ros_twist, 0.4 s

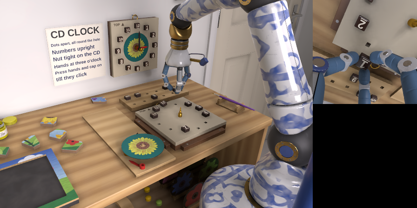R 513 -28 92, 1 1 -100, -1 100 1, 21, tips 0 -19 146, 16 8 146, -17 9 146. Base. Camera -166 559 489, 71 -53 -46, -58 -81 3

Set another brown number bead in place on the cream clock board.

twist: {linear: {x: -0.013, y: 0.008, z: -0.035}, angular: {x: 0.00, y: 0.00, z: 0.00}}
gripper: {position: 0.006}
thumb: {thumb_x: 0.000, thumb_y: 0.000, thumb_z: 0.000}
index: {index_x: 0.000, index_y: 0.000, index_z: 0.000}
middle: {middle_x: 0.000, middle_y: 0.000, middle_z: 0.000}
cmd_vel: {linear: {x: 0.000, y: 0.000}, angular: {z: 0.000}}
